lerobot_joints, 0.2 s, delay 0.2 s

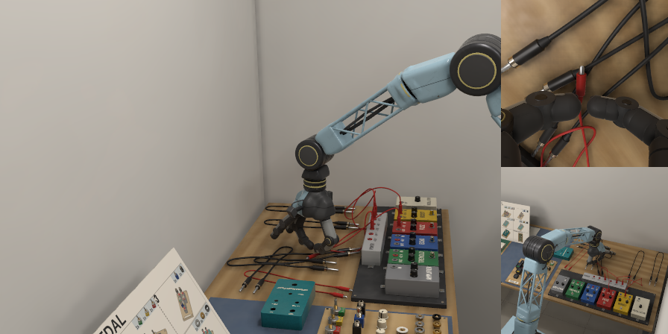R joints -9 33 -14 94 8 52 17, 774 -22 31, 5 -3 -100, 91 -41 6, 5, tips 0 -16 157, 30 123 158, 0 13 160, -30 123 158. Torso joints 320. Base. Camera 241 1500 722, 41 -87 -27, -91 -41 -5
{"j1.pos": -8.7, "j2.pos": 32.6, "j3.pos": -13.7, "j4.pos": 93.7, "j5.pos": 7.6, "j6.pos": 51.8, "j7.pos": 17.2, "grip.pos": 3, "thumb_x.pos": 0.0, "thumb_y.pos": -15.7, "thumb_z.pos": 157.5, "index_x.pos": 30.3, "index_y.pos": 123.2, "index_z.pos": 158.0, "middle_x.pos": 0.0, "middle_y.pos": 12.5, "middle_z.pos": 159.6, "ring_x.pos": -30.3, "ring_y.pos": 122.8, "ring_z.pos": 158.4, "t1.pos": 320.3, "forward.pos": 0.0, "left.pos": 0.0, "turn_left.pos": 0.0}

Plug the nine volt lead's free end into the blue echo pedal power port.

{"j1.pos": -8.2, "j2.pos": 32.5, "j3.pos": -13.4, "j4.pos": 93.9, "j5.pos": 8.0, "j6.pos": 51.6, "j7.pos": 16.7, "grip.pos": 3, "thumb_x.pos": 0.0, "thumb_y.pos": -14.7, "thumb_z.pos": 157.5, "index_x.pos": 30.3, "index_y.pos": 124.2, "index_z.pos": 156.9, "middle_x.pos": 0.0, "middle_y.pos": 11.7, "middle_z.pos": 159.6, "ring_x.pos": -30.3, "ring_y.pos": 124.5, "ring_z.pos": 156.5, "t1.pos": 320.2, "forward.pos": 0.0, "left.pos": 0.0, "turn_left.pos": 0.0}
